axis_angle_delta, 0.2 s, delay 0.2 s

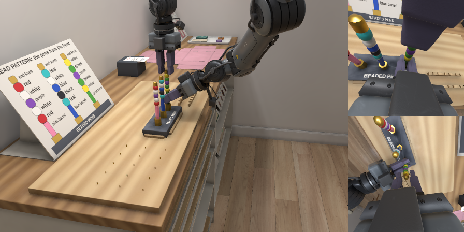R 322 -75 187, 0 0 -100, 97 -24 0, 24. L 322 -75 86, 84 -13 -52, -15 -99 0, 10. Base. Camera 65 935 502, 21 -88 -42, -98 -21 -4

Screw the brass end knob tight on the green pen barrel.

right position: 0.0 0.0 0.0; rotation: 0.00 0.00 1.00 49.1
left position: -0.1 0.0 0.0; rotation: 0.03 1.00 -0.07 0.2; gripper: 0.0
base: 0.0 0.0 0.0
